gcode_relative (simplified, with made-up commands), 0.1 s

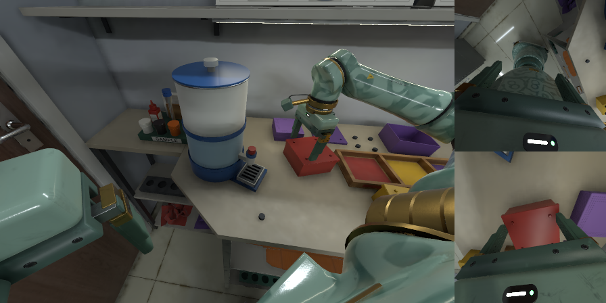R 357 -461 85, -1 1 -100, 91 -41 -1, 100. L 281 51 227, 0 0 -100, 0 -100 0, 110. Base. Head -35 43. Camera 181 -48 412, 60 -42 -68, -57 -82 0

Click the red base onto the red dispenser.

T1 G91 G1 X-3.3 Y-9.6 Z-3.0 A-0.4 B-0.1 C-0.2 S59.7
